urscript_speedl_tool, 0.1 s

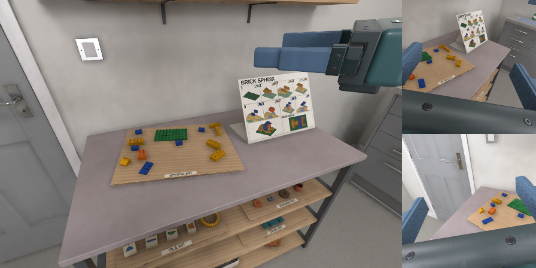R 107 37 274, -82 7 57, 57 -6 82, 110. L -293 79 137, 61 7 79, 79 5 -62, 110. Base. Head -12 32. Camera 514, 0 54 84, 100 0 0

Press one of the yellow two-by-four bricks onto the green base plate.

speedl(in_tool([0.000, 0.000, 0.000, 0.00, 0.00, 0.00]), a=5) # right
rq_move(0) # right
speedl(in_tool([0.000, 0.000, 0.000, 0.00, 0.00, 0.00]), a=5) # left
rq_move(0) # left
set_base([0.000, 0.000, 0.00])
set_head([0.00, 0.00])
